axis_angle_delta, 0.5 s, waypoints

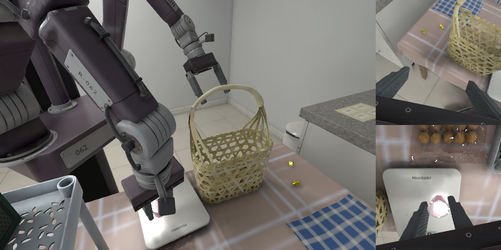R 387 -125 79, -18 14 -97, -48 -88 -4, 38. L 401 266 218, 53 -22 -82, -43 -90 -4, 110. Camera 596 -344 474, -39 77 -51, 90 42 -7

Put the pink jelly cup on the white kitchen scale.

right position: -0.5 -0.2 -3.4; rotation: -0.66 -0.48 0.58 0.6; gripper: 3.4
left position: 0.0 0.0 0.0; rotation: 0.19 -0.98 0.08 0.1; gripper: 11.0
